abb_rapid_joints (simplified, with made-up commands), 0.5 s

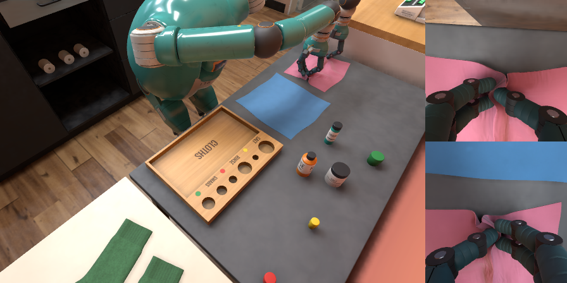R joints 137 -5 -80 54 100 -87 -93, 397 268 27, 0 0 -100, -100 -1 0, 0, tips 0 -7 143, 12 6 145, -12 6 145. L joints 135 119 -110 120 -83 79 26, 397 447 16, 0 0 -100, 100 0 0, 0, tips 0 6 142, 12 -8 145, -12 -8 145. Torso joints 294. Base. Camera 686 -612 654, -41 46 -79, 74 67 1
T_ROB_R: MoveAbsJ [137.3,-4.9,-80.2,53.5,100.0,-86.9,-93.4], v10, fine, tool0;
T_ROB_R: g_MoveTo 0.0;
T_ROB_R: Set_thumb [0.0,-6.6,143.4];
T_ROB_R: Set_index [11.5,6.0,145.2];
T_ROB_R: Set_middle [-11.5,5.8,144.8];
T_ROB_L: MoveAbsJ [135.5,119.0,-109.8,119.9,-83.0,78.9,26.5], v10, fine, tool0;
T_ROB_L: g_MoveTo 0.0;
T_ROB_L: Set_thumb [0.0,6.1,142.4];
T_ROB_L: Set_index [11.5,-8.1,144.9];
T_ROB_L: Set_middle [-11.5,-8.0,144.6];
Set_torso [293.6];
Set_base [0.0,0.0,0.0];

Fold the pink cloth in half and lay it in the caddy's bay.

T_ROB_R: MoveAbsJ [137.3,-4.9,-80.2,53.4,100.0,-86.9,-93.5], v10, fine, tool0;
T_ROB_R: Set_thumb [0.0,2.7,138.4];
T_ROB_R: Set_index [11.5,0.0,142.8];
T_ROB_R: Set_middle [-11.5,-0.7,141.6];
T_ROB_L: MoveAbsJ [135.1,120.1,-109.8,120.8,-83.3,79.0,26.5], v20, fine, tool0;
T_ROB_L: Set_thumb [0.0,-2.0,138.3];
T_ROB_L: Set_index [11.5,-0.2,141.8];
T_ROB_L: Set_middle [-11.5,0.1,141.5];
